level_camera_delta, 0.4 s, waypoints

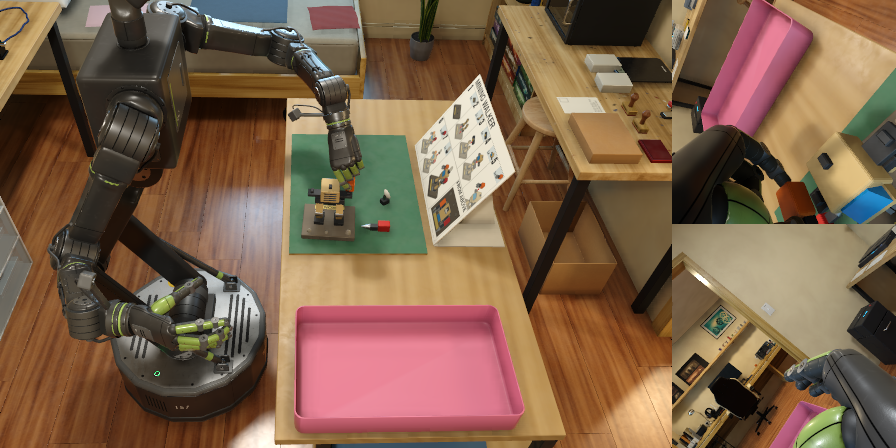R -188 866 637, 85 -4 53, 52 -10 -85, 96, tips 15 -12 123, 21 106 124, 4 106 125, -13 107 122, -28 104 102. L 74 991 1122, 35 93 9, 1 -10 100, 13, tips 13 -30 124, 17 -71 125, 6 -45 63, -10 -43 56, -22 -42 51. Base. Camera 1963, 3 72 70, 100 -4 0

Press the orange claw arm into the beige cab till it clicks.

R500500500500500500500 L500502500500500500487t503488496i500512497m500501500r500500500l500500500 B500500500
